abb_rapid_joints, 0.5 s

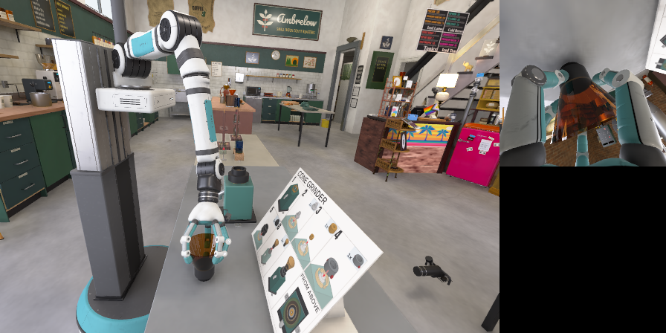R joints 44 73 93 -118 29 160, 414 -492 66, 2 -62 -79, 1 -79 62, 88, tips 0 -48 146, 38 -14 146, 34 43 145, -33 43 145, -37 -14 146. Torso joints 871. Base. Camera 497 -1013 521, 5 94 -33, 100 -3 6
MoveAbsJ [44.0,72.5,93.3,-118.5,29.4,160.2], vmax, fine, tool0;
g_MoveTo 88.2;
Set_thumb [0.0,-48.3,146.1];
Set_index [37.5,-13.7,146.2];
Set_middle [33.6,42.7,145.5];
Set_ring [-32.6,42.8,145.5];
Set_little [-37.2,-13.8,146.2];
Set_torso [870.8];
Set_base [0.0,0.0,0.0];

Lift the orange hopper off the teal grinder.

MoveAbsJ [43.8,72.8,92.9,-117.2,29.4,159.5], vmax, fine, tool0;
g_MoveTo 90.9;
Set_thumb [0.0,-50.6,146.3];
Set_index [38.7,-13.9,146.3];
Set_middle [34.2,44.1,145.8];
Set_ring [-33.8,43.5,145.8];
Set_little [-38.3,-13.8,146.2];
Set_base [-0.1,0.0,0.0];
